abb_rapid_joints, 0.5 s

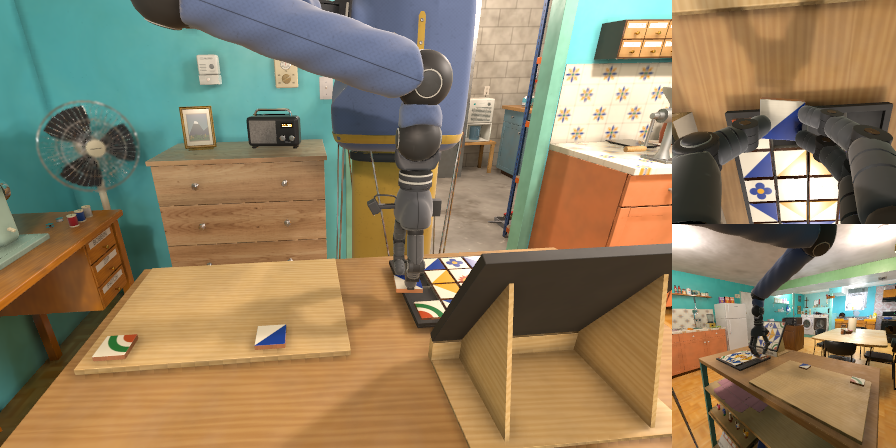R joints 93 16 -111 115 -71 -7 0, 591 38 926, 1 0 -100, -99 -12 -1, 28, tips 0 -26 177, 15 25 178, -15 25 178. Torso joints 810. Camera 1231 1 1296, -91 -15 -39, -16 99 -2
MoveAbsJ [92.8,16.5,-110.6,115.1,-71.0,-6.8,0.4], vmax, fine, tool0;
g_MoveTo 28.1;
Set_thumb [0.0,-26.0,176.6];
Set_index [15.2,24.7,178.1];
Set_middle [-15.2,24.5,178.2];
Set_torso [810.3];

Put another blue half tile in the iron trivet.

MoveAbsJ [91.3,13.4,-111.1,114.2,-70.2,-8.0,-5.0], vmax, fine, tool0;
g_MoveTo 13.3;
Set_thumb [0.0,-11.0,171.6];
Set_index [15.2,12.8,174.4];
Set_middle [-15.2,12.8,174.9];
Set_torso [811.4];
